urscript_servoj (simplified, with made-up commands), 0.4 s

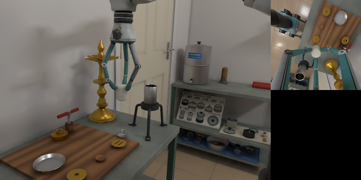R joints 115 29 -110 120 103 -73 92, 491 -27 222, 1 1 -100, 99 -11 1, 36, tips 0 -22 199, 21 13 200, -23 13 199. Torso joints 350. Camera 78 528 400, 52 -81 -27, -84 -55 2
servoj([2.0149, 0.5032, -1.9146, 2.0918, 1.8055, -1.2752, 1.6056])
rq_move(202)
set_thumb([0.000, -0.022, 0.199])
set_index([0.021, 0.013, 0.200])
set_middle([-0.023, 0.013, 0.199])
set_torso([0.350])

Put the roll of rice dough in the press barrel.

servoj([2.1361, 0.8130, -1.9403, 2.2178, 1.8675, -1.3874, 1.4209])
rq_move(224)
set_thumb([0.000, -0.020, 0.199])
set_index([0.018, 0.012, 0.199])
set_middle([-0.020, 0.011, 0.199])
